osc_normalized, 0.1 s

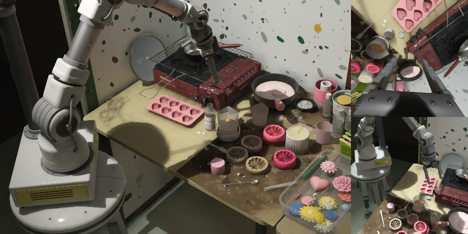R 480 345 188, 23 20 -95, -6 98 19, 70. Camera 328 -1160 1179, 1 79 -61, 100 -6 -7

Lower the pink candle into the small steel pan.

[-0.015, -0.143, -0.013, -0.025, -0.011, 0.046, -0.76]
